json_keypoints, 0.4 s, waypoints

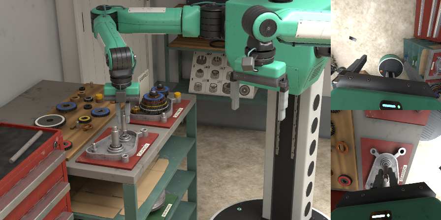R 526 -319 88, 1 -1 -100, -56 83 -1, 16. L 675 236 306, 0 0 -100, 0 -100 0, 110. Base. Camera 1765 771 836, -74 -55 -40, -58 81 -3
{"right": {"points": [525.1, -318.1, 207.9, 535.8, -333.8, 88.1, 515.7, -303.9, 87.8]}, "left": {"points": [675.5, 236.2, 426.5, 675.2, 171.3, 306.4, 675.1, 301.3, 306.5]}, "base": [0.0, 0.0, 0.000]}

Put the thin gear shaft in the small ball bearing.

{"right": {"points": [525.3, -318.5, 201.1, 531.6, -327.7, 81.2, 520.3, -310.9, 81.0]}, "left": {"points": [675.2, 236.4, 426.5, 675.1, 171.5, 306.5, 675.0, 301.5, 306.6]}, "base": [-0.1, -0.1, 0.000]}
